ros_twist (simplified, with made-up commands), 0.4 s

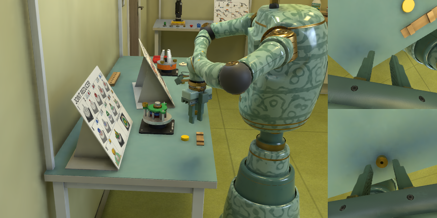R 338 -149 865, 0 -1 -100, -8 -100 1, 39. L 330 240 964, 0 0 -100, -71 -71 0, 30. Base. Camera 307 1572 1538, 10 -92 -37, -99 -11 2

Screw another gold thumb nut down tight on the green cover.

right_twist: {linear: {x: -0.001, y: 0.001, z: -0.010}, angular: {x: 0.00, y: 0.00, z: 0.00}}
right_gripper: {position: 0.039}
left_twist: {linear: {x: -0.001, y: 0.001, z: -0.001}, angular: {x: -0.01, y: -0.01, z: 0.00}}
left_gripper: {position: 0.030}
cmd_vel: {linear: {x: 0.000, y: 0.000}, angular: {z: 0.000}}
